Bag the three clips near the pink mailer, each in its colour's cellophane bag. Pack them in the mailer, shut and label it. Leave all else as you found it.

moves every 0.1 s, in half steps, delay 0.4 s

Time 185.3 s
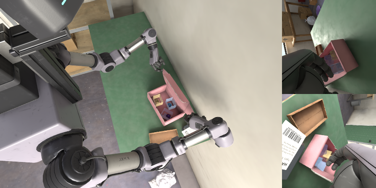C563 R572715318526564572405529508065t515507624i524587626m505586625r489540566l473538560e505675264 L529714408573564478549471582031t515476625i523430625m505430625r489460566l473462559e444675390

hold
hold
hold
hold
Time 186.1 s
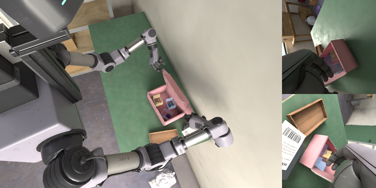C563 R572715318526564572405529509065t515507624i524587626m505586625r489540566l473538560e505675264 L529714408573565478549471582031t515476625i523430625m505430625r489460566l473462559e444675390

hold
hold
hold
hold
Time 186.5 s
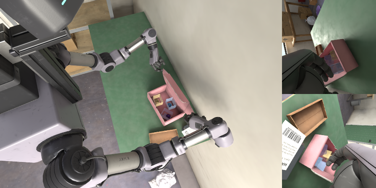C563 R572715318526564572405529509065t515507624i524587626m505586625r489540566l473538560e505675264 L529714408573565478549471582031t515476625i523430625m505430625r489460566l473462559e444675390

hold
R499500508500502502500t500501500i500501500m500498500 L500504496
R495502514500504502500t500505500i500497500m500495500 L501508490500498498500
R492508522500506502500t500508500i499494500m500492500 L501514484
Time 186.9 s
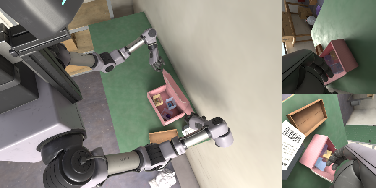C563 R572715318526564572405529509065t515507624i524587626m505586625r489540566l473538560e505675264 L529714408573565478549471582031t515476625i523430625m505430625r489460566l473462559e444675390

R490514523t500510500i499490500m500490500 L504520478502498500500
R490518523t500511500i499490500m500489500 L510522479
R490520521500502500500t500510500i499489500m500495500 L512522479
R493518516t500503500i499494500m500495500 L507518486
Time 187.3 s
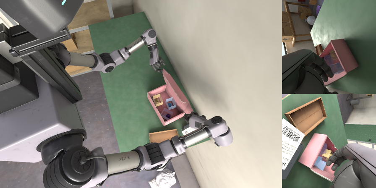C563 R571715320527565572405528510063t515508624i524587626m505584625r489540566l473538560e505675265 L529714407574564479549471582031t515476625i523430625m505430625r489460566l473462559e443676389

R495512512t500503500i500496500 L503512488
R498506506t500502499i500497499m500497499r500500499l500500499
Rt500507499i500495499m500496499r500500497l500500497
R500500500t500501500i500500499m500500499r500501500l500500499
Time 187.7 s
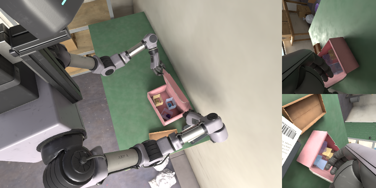C563 R569719325528565571405528512038t515521625i523574626m505572626r489540566l473538560e503676268 L531719403574564480548470582031t515476625i523430625m505430625r489460566l473462559e444678385

Ri500501500m500501500r500500501l500500501
Rm500502501 L502500500
hold
L500500500
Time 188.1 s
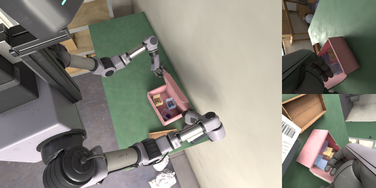C563 R568721327528565571405527513030t515524624i522569625m505569625r489540565l473538559e502676269 L531721401574564480548470582031t515476625i523430625m505430625r489460566l473462559e444678384

Rt500503500i500498500m500498500 Lt500497500i500501500m500503500
Rt500505500i500496500m500494500 Lt500495500i500504500m500505500
Rt500505500i500496500 Lt500495500m500505500
Rt500505500i500496500m500494500 Lt500495500i500504500m500506500
